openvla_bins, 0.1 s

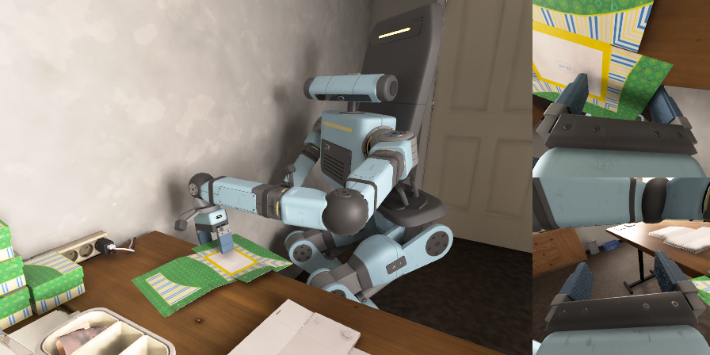R 147 76 924, 52 10 -85, -85 15 -50, 94. L -142 193 907, 20 97 12, -66 5 75, 94. Camera 438, -1 -96 -27

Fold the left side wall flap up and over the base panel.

128 128 128 128 128 128 255 129 130 127 128 128 128 244
